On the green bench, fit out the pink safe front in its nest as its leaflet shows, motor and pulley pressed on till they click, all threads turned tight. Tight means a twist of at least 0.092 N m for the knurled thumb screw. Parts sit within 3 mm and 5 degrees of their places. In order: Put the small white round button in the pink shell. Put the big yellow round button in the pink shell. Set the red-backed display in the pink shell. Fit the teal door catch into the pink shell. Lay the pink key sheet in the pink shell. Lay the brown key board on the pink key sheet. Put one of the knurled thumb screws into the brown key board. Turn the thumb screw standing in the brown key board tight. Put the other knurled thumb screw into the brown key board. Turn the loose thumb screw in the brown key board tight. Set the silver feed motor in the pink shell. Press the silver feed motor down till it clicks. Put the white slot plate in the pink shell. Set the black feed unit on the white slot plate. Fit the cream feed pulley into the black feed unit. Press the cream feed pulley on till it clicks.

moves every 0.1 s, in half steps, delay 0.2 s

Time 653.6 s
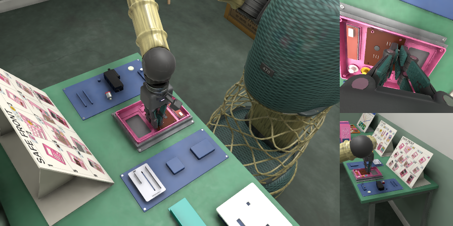C551 R504692397499600500419499442007e478598510

R500502500500500500506
hold
hold
R500494500
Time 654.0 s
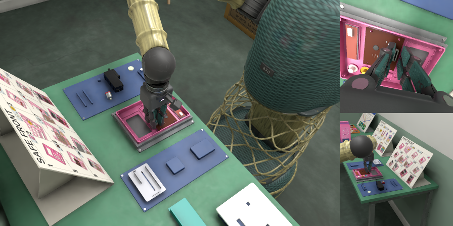C551 R504692397499600500419499442013e478599510

R500482500e501498504
R500466506500496500500e503492516
R500456519500490500500e505490529
R500460542500480500509e502496551
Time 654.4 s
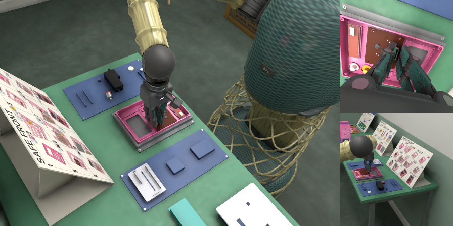C551 R504689398500600500419500441013e478598511

R498478573500466500500e498510582
R496490594500456500500e498520601
R495492602500452500500e501528608
R496492600502452501500e506530608
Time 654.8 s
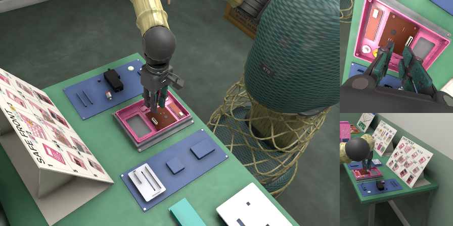C551 R503683412499600499435499424022e478599528

R498494601503452499500
R496496598501454498500
R496496594500456500500
R498504573502464501500
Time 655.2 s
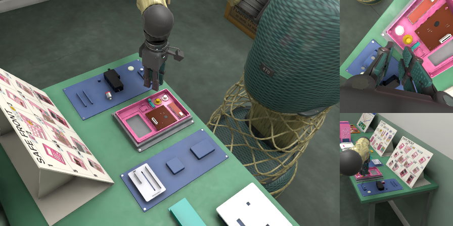C551 R501681434500600499466499406022e480606552

R500518542502478501500e505530542
R499522516503490499500
R498512506
hold
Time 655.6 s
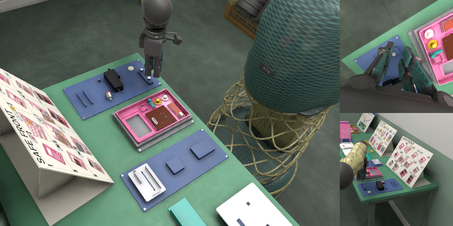C551 R501684444500600499484499401022e481613563

hold
hold
R501518498500500500497
R503534499499500502500
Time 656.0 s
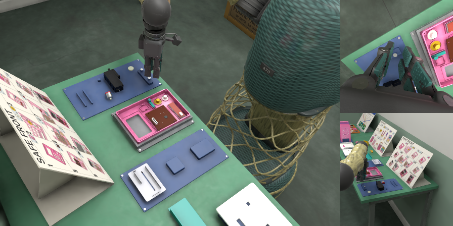C551 R501685445500600499484499401021e482613563

R503536499
R501526498
R500514500
hold
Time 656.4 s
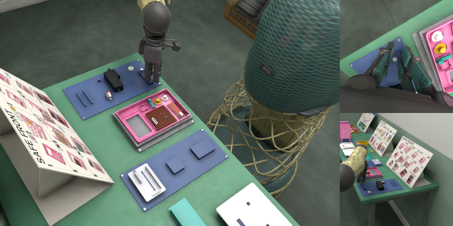C551 R501691444499600499484499401019e480614562

hold
R503498499500500500495
hold
hold
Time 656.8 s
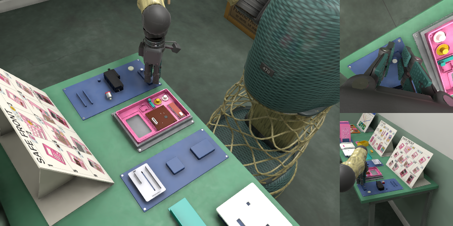C551 R501692445499600499484499401015e480614562

R500500500
R500500500500500500495
hold
hold
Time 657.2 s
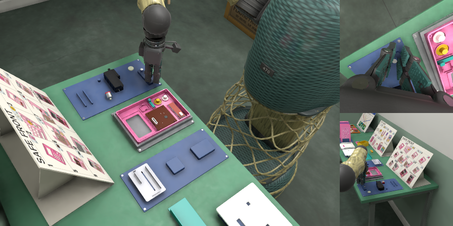C551 R501692445499600499484499401010e480614562

hold
R500482500500500500497
R501466496500496500500e504492501
R508462482500480500500e499484483
R513468462500462500500e492480461
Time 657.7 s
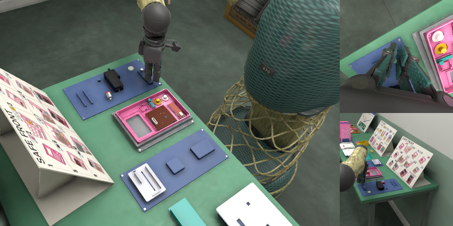C551 R501688444499600499485499401010e481613563

R520478441502440501500e483480433
R524488428502424501500e478484416
R526494422500416500500e479486413
R526496422500416500500e481490411
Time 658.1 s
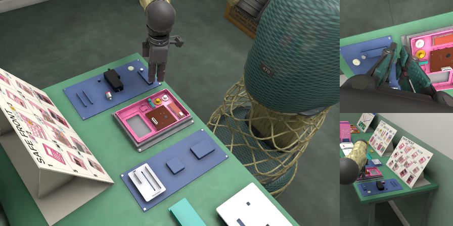C551 R506683431499600500534500406010e478609550

R526502431500424500500e485496419
R521510437500434500500e486504430
R513518460498456499500
R506524483498480499500
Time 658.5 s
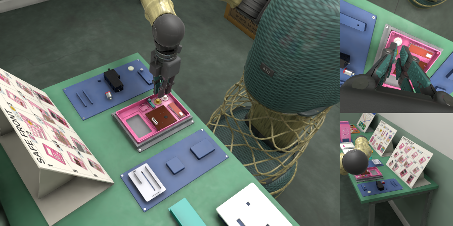C551 R511684416500600500577501437010e475608532

R503518497
hold
hold
hold
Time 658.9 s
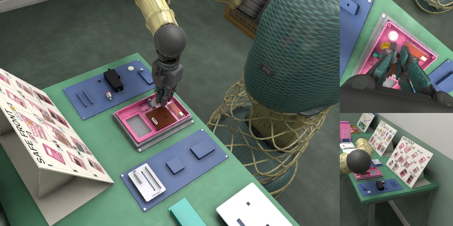C551 R511687415500600500580500440010e474610529

R500504500
R502506501501498498500
R502506501
R500504500
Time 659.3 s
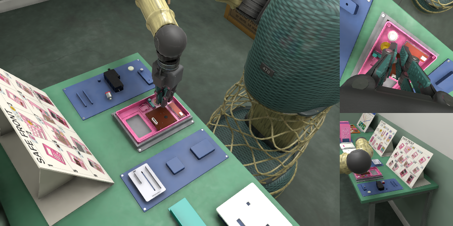C551 R512688415501600500581499441010e474610529

R500504500
R502504501
R502504501
hold
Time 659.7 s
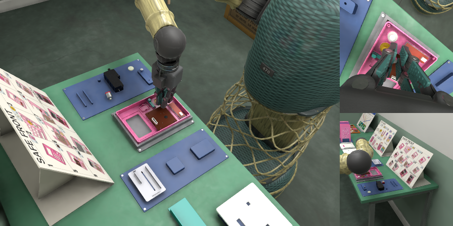C551 R512689416501600500581499441010e473610529

R501502498
R501502498
R500502500
R500502500
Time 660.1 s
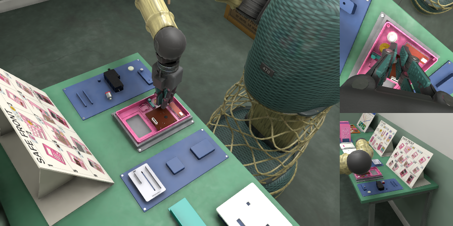C551 R512690416501600500581499441010e473610528

hold
hold
R504502495502544501500e501492492
R505504491502588501500
R506504489502604501500e507476485
